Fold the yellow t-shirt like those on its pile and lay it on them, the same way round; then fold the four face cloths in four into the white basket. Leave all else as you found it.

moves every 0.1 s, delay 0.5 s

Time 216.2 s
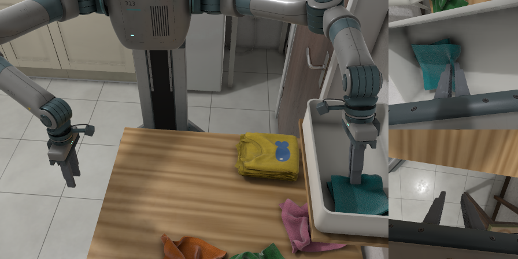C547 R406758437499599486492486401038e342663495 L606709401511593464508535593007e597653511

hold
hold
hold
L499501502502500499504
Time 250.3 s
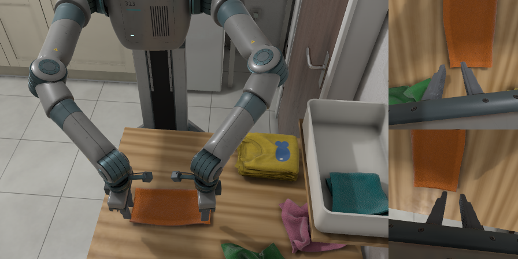C547 R449775419501600508492508401030e395683476 L509775418498600505490494599037e556676481

R482492511497500500500 L485492515491479502500
R483492511497500500503 L485494516491478502504
R483492510 L485495515491478502500e500495501
R484493510498500500500 L486496515491479503500e503503501
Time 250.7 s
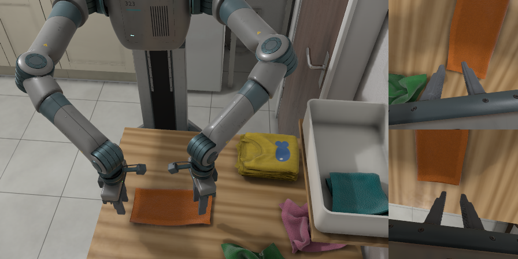C547 R444772422501600505492505400034e386678477 L505772422496600494467504594041e561669483

R485493510498500501500 L487498514491480505500
R486493509497500501500 L488500514491480507503
R487493510497500501500 L488501514491481508500
R487494509496500500500 L488502515491482509500
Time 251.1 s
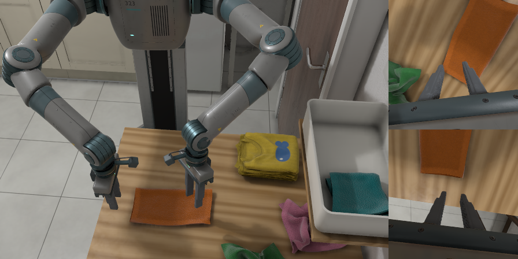C547 R438770425501600502492502400038e378674478 L501769426496599483445512583045e563663484

R487494509496500500500 L488504516491482509500
R487494509496500500500e485492506 L488505516490482509503
R487494509497500500500e486492506 L488506516490482509500
R488494509497500500500e487491506 L488507516490482509500
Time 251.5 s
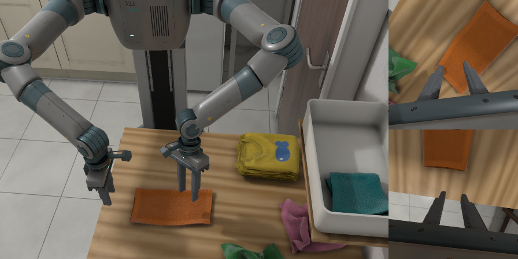C547 R433768428500600499492499400037e372671480 L497769430497596472427517567048e565664485

R487494509497500500500e486495506 L487508516490482510500
R488495509497500500500e487495506 L487510517491482510504
R487496509497500501500 L487511518491482510500
R488496509497500501500 L488512518490482509500
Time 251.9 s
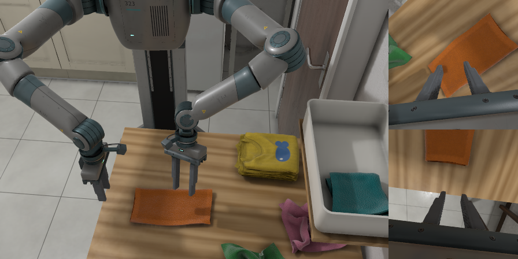C547 R429766430500600495492495400037e366668482 L493770435495592462414515548051e567668486

R488496509496500501500 L488513518490482509500e486538496
R489496508 L489513517491483508500e484536496
R493497506498500500500 L492509512494488506500e487524497
Le494515499
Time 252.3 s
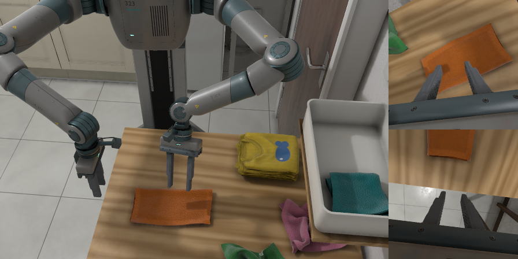C547 R425765433500600491492491401037e360665485 L489773440494587451405510529055e567676485

hold
hold
hold
hold
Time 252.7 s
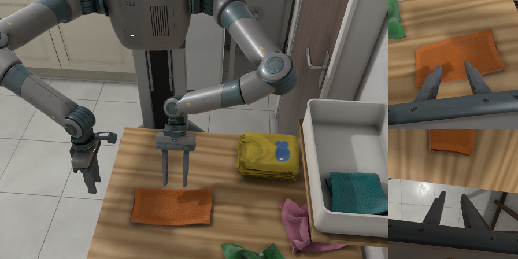C547 R421764435499599487492487401037e356663487 L485777445497581441400502508055e564688484

hold
hold
hold
hold
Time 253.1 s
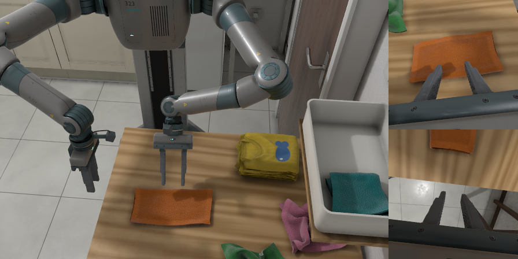C547 R420763436499599487492487401037e355663487 L484779447498579439400500502055e562692484

L500507498499500500503
L499516495
L498522493e494515500
L498522493e494514500
L499520495e494512500
L500517497e496510500
L500515498
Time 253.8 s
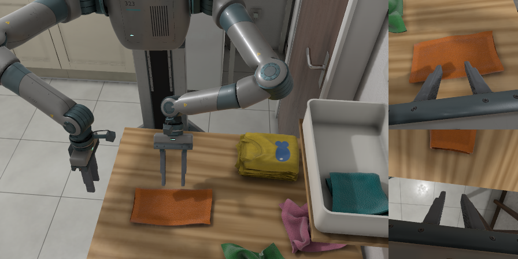C547 R420763436499599487492487401037e355663487 L484780446498579438400500502055e562692484

L500512499
hold
L500504500
L500503500501500500490
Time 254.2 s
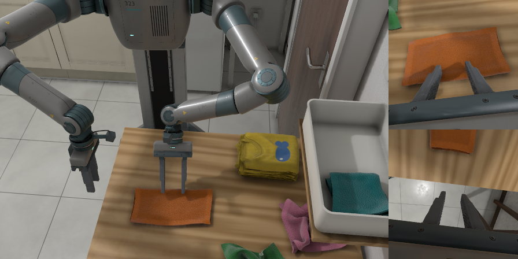C547 R420763436499599487492487401037e355663487 L483787444498578438400500502058e561697484

L500503500501500500490
hold
L501503501
L501503501500500500492
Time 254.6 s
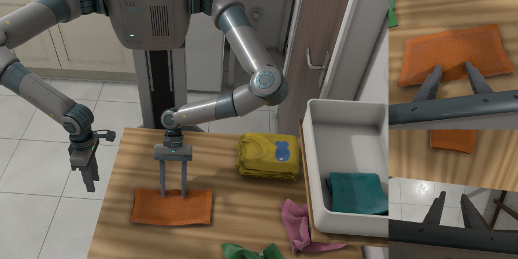C547 R420763436499599486492486401037e355663487 L483790443498578438400500503058e560699484

hold
L501503501500500500490
L501503501501500500490
L501503501501500500493
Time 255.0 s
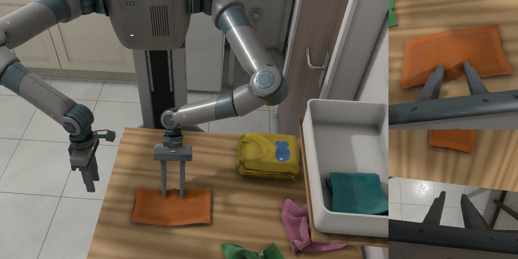C547 R420763436499599487492487401037e355663487 L483790443498578438400500503048e560699484

hold
hold
hold
L501503501501500500490
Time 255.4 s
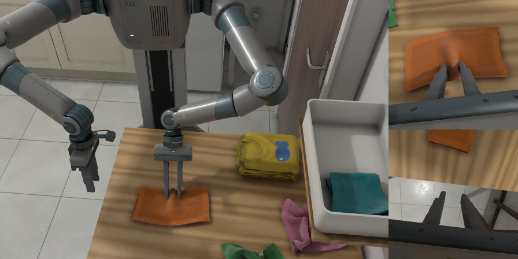C547 R420763436499599487492487401037e355663487 L483790443498578438400500503031e560699484

L501503501501500500490
L501503501501500500493
hold
L501504502500500499495
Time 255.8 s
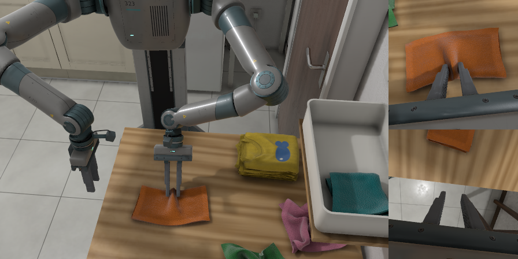C547 R420763436499599487492487401037e355663487 L483790443498578438400500503024e560699484

L501504502500500499495
hold
L501504502501500500500
hold
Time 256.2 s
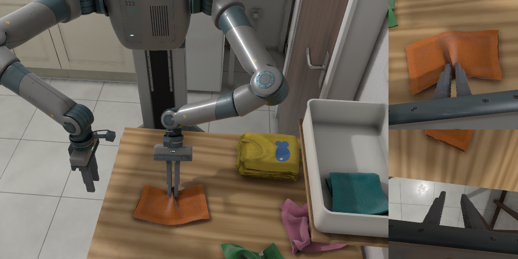C547 R420763436499599487492487401037e355663487 L483790443498578438400499503010e560699484

hold
hold
L501499501503500500500
L501493501504500499500
L500487500506500499500
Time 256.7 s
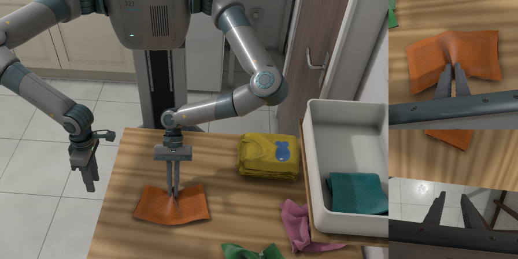C547 R420763436499599487492487401037e355663487 L483790443498578437400500503009e560699484

L500482500506500499500
L500477500506500500500e501476497
L500475500506500500500e501474497
L500472498508500500500e501469497
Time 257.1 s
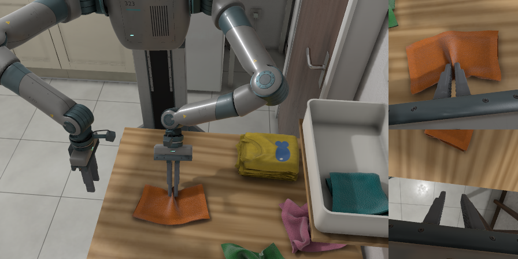C547 R420763436499599487492487401037e355663487 L483790443498579438400499503009e560699484

L500470496512500499500
L500466495515500499500
L499463494516501499500
L499461494517500500500
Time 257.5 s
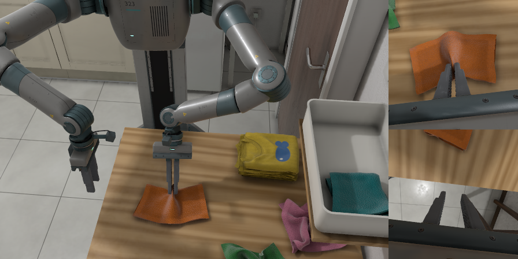C547 R420763436499599487492487401037e355663487 L483785443499583444400500502008e561694483

L499461495516500500500
L499462495516500500500e494472499
L500463496515500500500e493475499
L500464496514500499500e492477499
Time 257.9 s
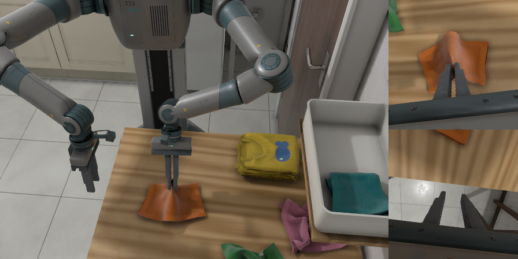C547 R420763436499599487492487401037e355663487 L483775441499589455400500502008e561683483

L501465497513500499500
L501466497513500499500
L502467498513500500500
L503467498513500500500
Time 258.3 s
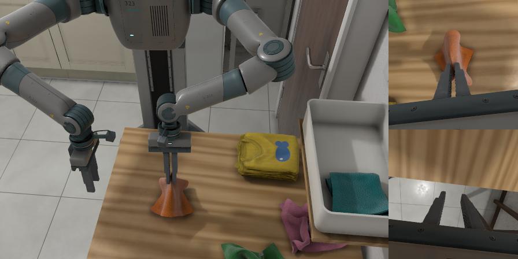C547 R420763436499599487492487401037e355663487 L483763439499596471400500503008e561672483

L503469499512500500500
L502477499509500500500
hold
hold
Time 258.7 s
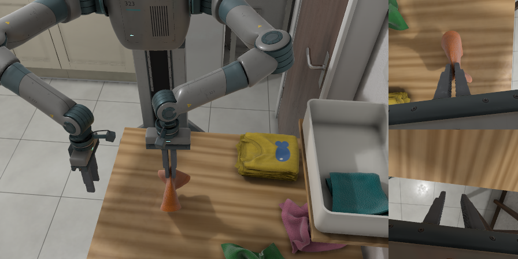C547 R420763436499599487492487401037e355663487 L483752438500599486400500502008e559665482

hold
hold
hold
hold
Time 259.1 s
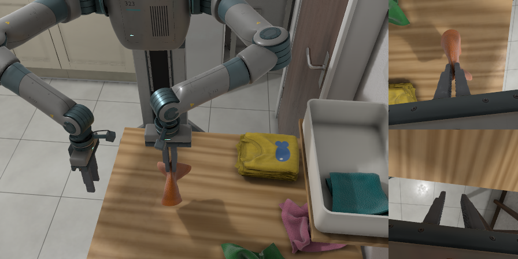C547 R420763436499599487492487401037e355663487 L484743437500600499400500502008e557662482

hold
L501499501
hold
hold
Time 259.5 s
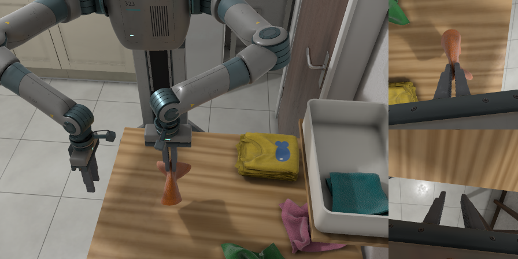C547 R420763436499599487492487401037e355663487 L484743437500600500400500502008e556662482

hold
hold
hold
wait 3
L508485500499508498500
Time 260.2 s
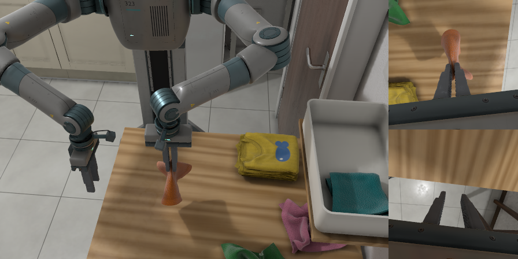C547 R420763436499599487492487401037e355663487 L484743437500600500400500502008e556662482

L516471498497515497500e507482506
L523458497496521496500
L526455497496523496500
L527454496496523495500
L528454495495523495500
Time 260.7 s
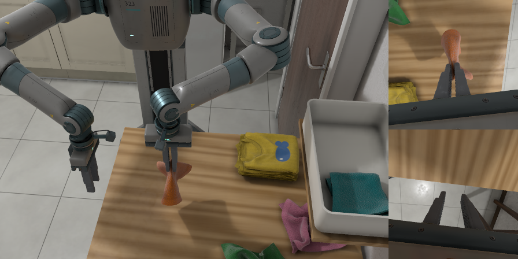C547 R420763436499599487492487401037e355663487 L484743437500600500400500503008e556662482

L529455495495523495500
L530455495496523495500e518479515
L531454495496523495500
L532454495496523495500
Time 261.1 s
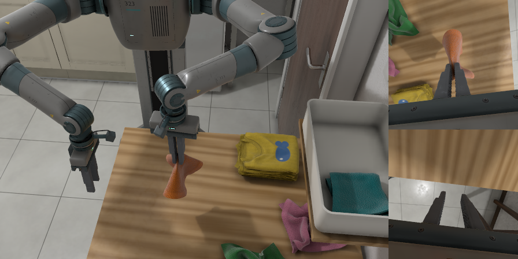C547 R420763436499599487492487401037e355663487 L491730435503600495403504524008e560655485

L532454495495524495500
L533454495495524495500
L534453495496523493500
L535450495498522491500e509480515
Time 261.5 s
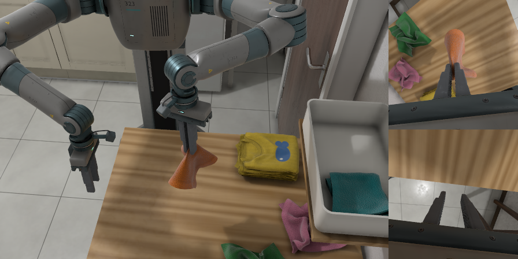C547 R420763436499599487492487401037e355663487 L501716433506599489413511548008e566649489

L536448495498521489500e505477514
L537444495499521489500e503476514
L538442496498521488500e504478514
L540441496498521489500e504479515
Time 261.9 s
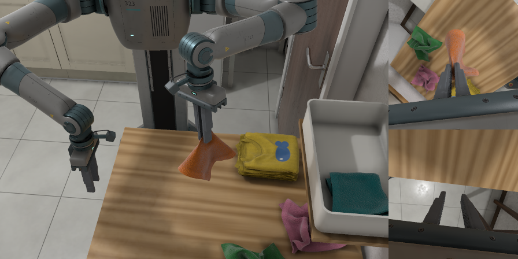C547 R420763436499599487492487401037e355663487 L511701432508598482429518568008e573643495

L541442497498521488500e505480516
L542443497498521489500e506482516
L543446498498521488500e506484515
L543450497498521488500e507486515
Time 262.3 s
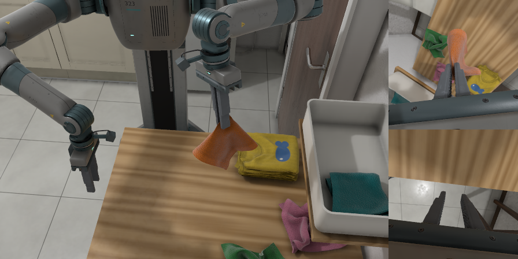C547 R420763436499599487492487401037e355663487 L523684430513597478449526582008e576636501

L544456498498521488500
L545463498499521488500
L545471498499521489500
L545480498499520489500
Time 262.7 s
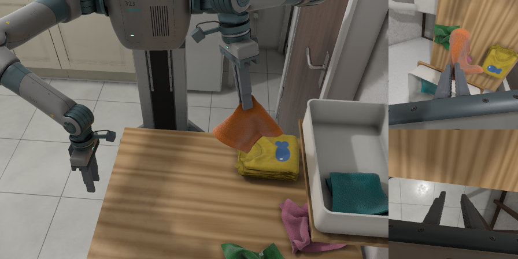C547 R420763436499599487492487401037e355663487 L537666428519594472473533591008e578629506

L547488499501518489500
L550494501505516488500e513503510
L556497503508513488500e510502508
L560498505509512488500e509502507
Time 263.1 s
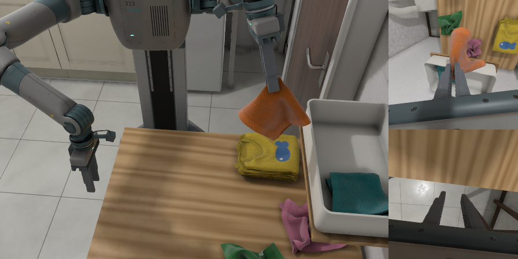C547 R420763436499599487492487401037e355663487 L551652427524591466499536593008e582625512

L563499508510512488500e511505508
L564499510510512488500e511505509
L563499511510512488500e510505508
L560499511509512488500e510505508
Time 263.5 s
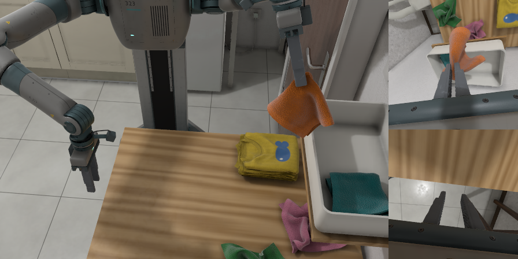C547 R420763436499599487492487401037e355663487 L567649427527589463521532592008e588626517

L554499510510512487500e507504506
L547498510510512487500
L536498508510512487500
L526498507510512488500
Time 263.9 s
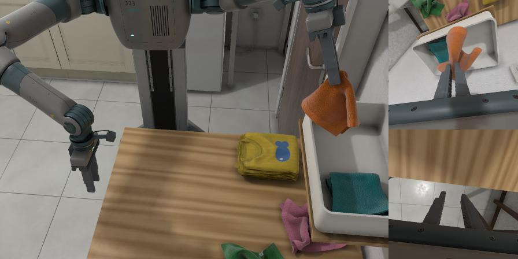C547 R420763436499599487492487401037e355663487 L588649429534589469537518591008e592627521

L515500505512512492500
L508503504515512495500
L503508503518511498500
L501512503519511498500
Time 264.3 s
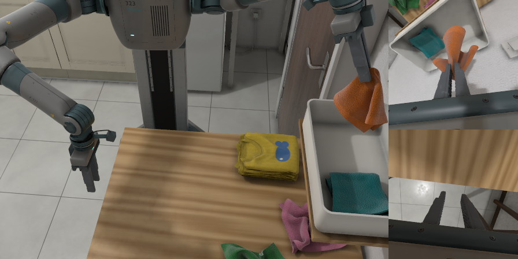C547 R421763436499599487492487401037e355663487 L605649432542587474550502587008e595628524

L501516502519511499500
L500520503519512499500
L500524503519512500500e482502480
L500527503519512499500e481500480
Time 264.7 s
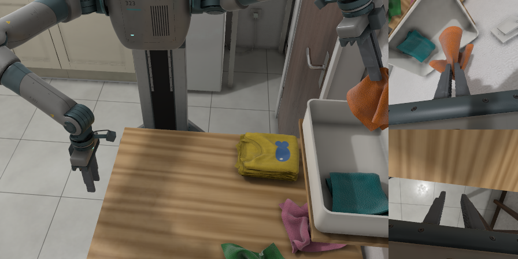C547 R420763436499599487492487401037e355663487 L611650433546587480561486578008e595628523

L500528502519511499500
L499527502518510499500
L498520502513508500500
L499511502
